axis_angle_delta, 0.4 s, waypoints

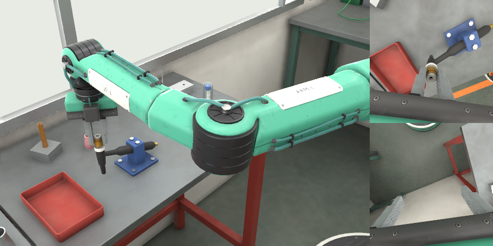R 578 1 311, 0 0 -100, 0 100 0, 110. L 454 746 137, 0 0 -100, -42 -91 0, 20. Camera -323 984 698, 71 -44 -55, -54 -84 -2

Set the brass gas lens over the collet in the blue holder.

right position: 0.0 0.0 0.0; rotation: 0.68 -0.67 0.30 0.1
left position: -0.1 0.0 -0.2; rotation: 0.00 0.00 -1.00 23.0; gripper: 1.3
